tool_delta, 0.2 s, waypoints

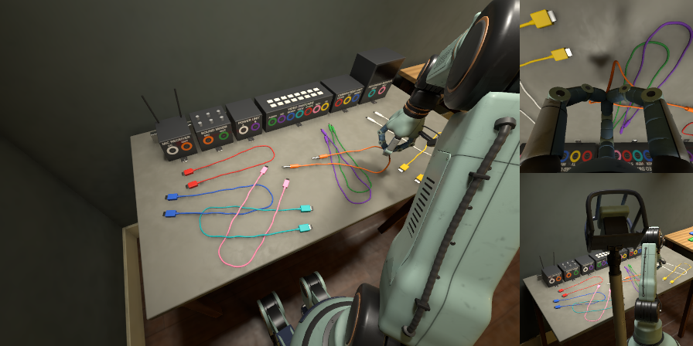R 413 493 473, -1 100 0, -99 -1 11, 1, tips 0 -9 133, 7 5 133, -6 5 134. Base. Camera 589, 0 79 61, 100 0 0

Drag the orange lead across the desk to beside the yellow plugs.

R500458560498492501499t500507496i491494493m507495493 B500500500
